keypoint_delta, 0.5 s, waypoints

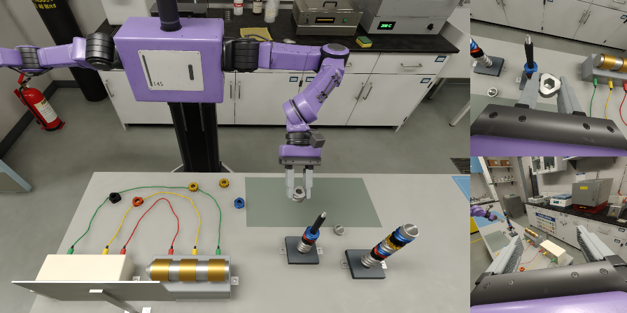R -709 302 453, 75 7 -66, -66 -9 -75, 94. L 168 534 329, -1 66 -75, -100 0 1, 33. Base. Camera 1562, 1 76 64, 100 -1 0

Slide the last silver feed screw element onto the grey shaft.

R500500500 L558445490494500504474500496 B501500500
